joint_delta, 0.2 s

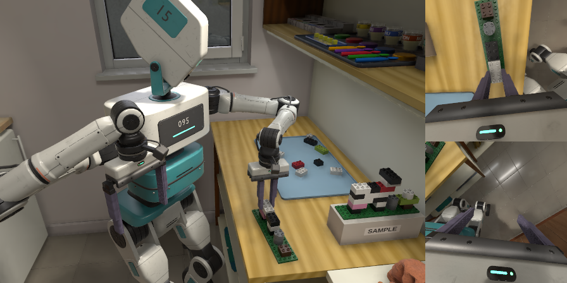R joints 106 73 -69 132 -60 113 -114, 278 -290 262, 0 0 -100, 0 -100 0, 128. L joints 80 42 -85 119 -97 92 38, 383 146 71, 1 0 -100, -62 -78 0, 30. Torso joints 335. Base. Camera 822 -655 775, -58 68 -45, 77 64 -2

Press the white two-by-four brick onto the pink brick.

L500500500500499500500490 B500500500
